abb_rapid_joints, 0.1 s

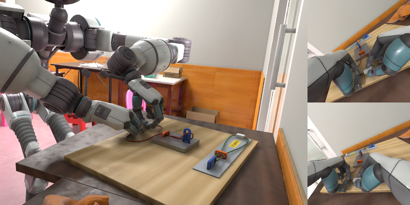R joints 147 48 -138 117 152 15 12, 733 -46 810, -1 82 -57, 100 1 0, 0, tips 23 45 153, 24 73 155, 9 57 78. L joints 123 33 -95 118 42 -91 99, 730 14 796, 10 1 -100, -97 -20 -10, 0, tips 22 -50 134, 28 -64 136, 9 -54 86. Torso joints 270. Base. Camera 1256 -577 1078, -63 74 -24, 75 66 6
T_ROB_R: MoveAbsJ [146.9,48.0,-137.6,116.8,151.7,15.2,11.8], vmax, fine, tool0;
T_ROB_R: g_MoveTo 0.0;
T_ROB_R: Set_thumb [23.2,44.6,152.7];
T_ROB_R: Set_index [23.9,73.1,155.0];
T_ROB_R: Set_middle [8.8,56.5,77.9];
T_ROB_L: MoveAbsJ [123.3,33.2,-95.5,118.0,41.8,-90.6,98.7], vmax, fine, tool0;
T_ROB_L: g_MoveTo 0.0;
T_ROB_L: Set_thumb [22.3,-49.7,134.1];
T_ROB_L: Set_index [27.8,-64.3,135.8];
T_ROB_L: Set_middle [8.6,-53.9,86.2];
Set_torso [270.1];
Set_base [0.0,0.0,0.0];

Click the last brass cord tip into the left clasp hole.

T_ROB_R: MoveAbsJ [146.7,47.9,-137.6,116.8,151.7,15.5,11.8], vmax, fine, tool0;
T_ROB_R: Set_thumb [23.1,43.7,152.6];
T_ROB_R: Set_index [23.9,73.1,154.0];
T_ROB_R: Set_middle [8.8,56.5,78.0];
T_ROB_L: MoveAbsJ [123.3,33.2,-95.5,118.0,41.8,-90.5,98.7], vmax, fine, tool0;
T_ROB_L: g_MoveTo 8.6;
T_ROB_L: Set_thumb [24.3,-34.7,134.4];
T_ROB_L: Set_index [26.3,-81.5,135.6];
T_ROB_L: Set_middle [8.6,-54.9,89.8];
Set_base [0.0,-0.1,0.0];
